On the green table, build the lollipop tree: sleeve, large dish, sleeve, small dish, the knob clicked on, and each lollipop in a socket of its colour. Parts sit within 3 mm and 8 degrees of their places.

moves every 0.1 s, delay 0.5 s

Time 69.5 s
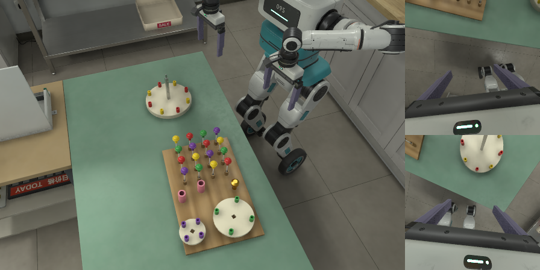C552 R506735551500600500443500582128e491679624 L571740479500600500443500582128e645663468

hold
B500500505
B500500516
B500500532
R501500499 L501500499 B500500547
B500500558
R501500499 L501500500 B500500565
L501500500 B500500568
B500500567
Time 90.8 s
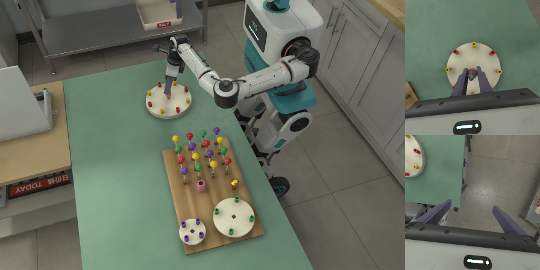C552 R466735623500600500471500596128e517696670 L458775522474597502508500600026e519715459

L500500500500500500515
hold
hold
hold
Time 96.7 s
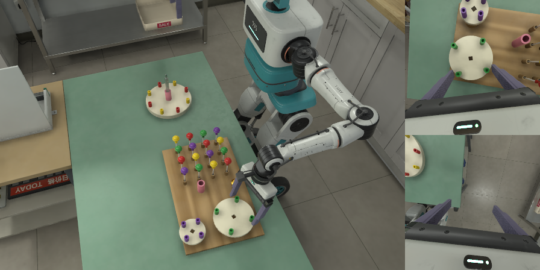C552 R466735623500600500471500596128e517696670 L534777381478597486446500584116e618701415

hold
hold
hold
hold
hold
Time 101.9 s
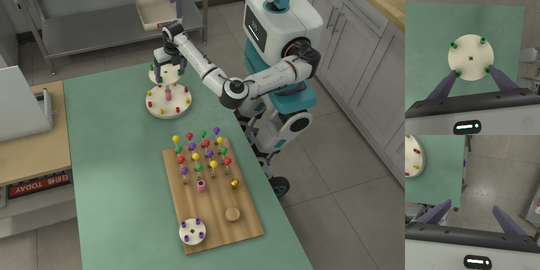C552 R466735623500600500471500596128e517696670 L464745513487597522587500550100e524703447

L500507500
L500512500
L500518500
L500523500
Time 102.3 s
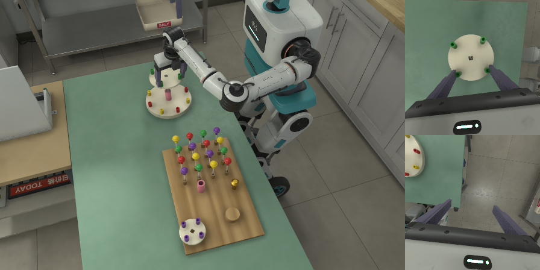C552 R466735623500600500471500596128e517696670 L464750513487597522587500550100e524705447

L500526500
L500525500
L500521500
L500515500
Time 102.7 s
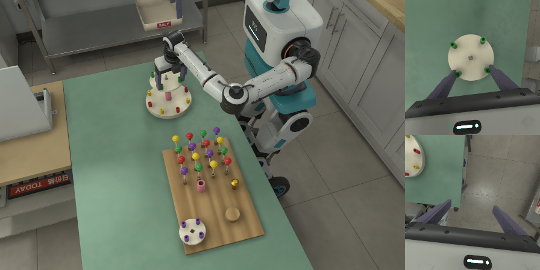C552 R466735623500600500471500596128e517696670 L464757513487597522587500550100e524708446

L500509500
L500503500
L501501500
hold
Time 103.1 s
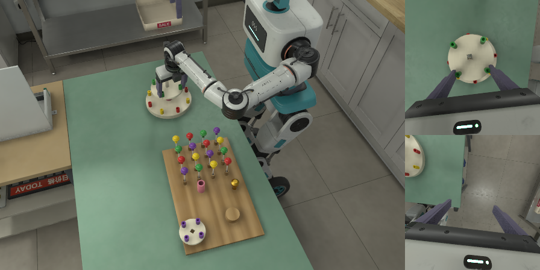C552 R466735623500600500471500596128e517696670 L464767513487597522587500550100e525714446

hold
L500500500500500499516
Le499497501
hold
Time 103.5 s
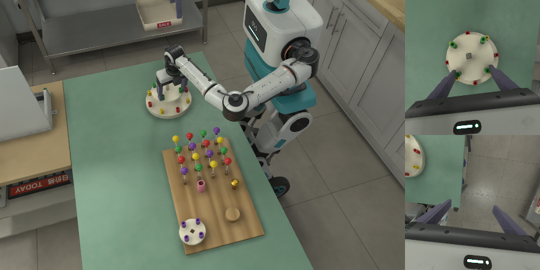C552 R466735623500600500471500596128e517696670 L464769513487597522587500550100e526716446

hold
hold
hold
L500498500
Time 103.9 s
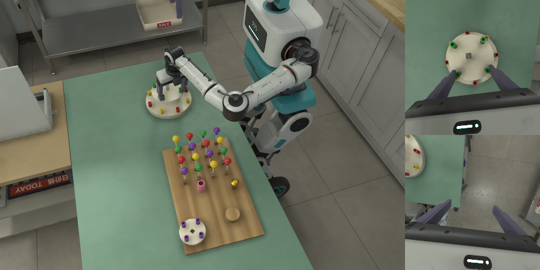C552 R466735623500600500471500596128e517696670 L464769513488597522587500550100e526715446

L500492500
L500485499
L501479496
L502476491500498500460
L506479477500493500460
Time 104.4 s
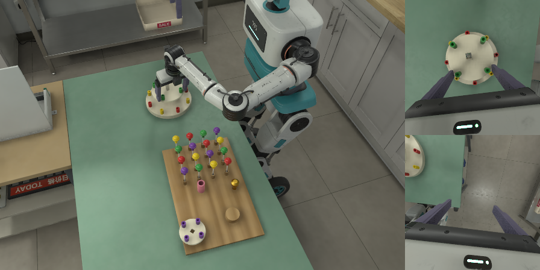C552 R466735623500600500471500596128e517696670 L464769513488597522587500550116e526715446

L510484464500489500460
L511492460500485500460e522494472
L510497464500483500460
L509499468500483499467
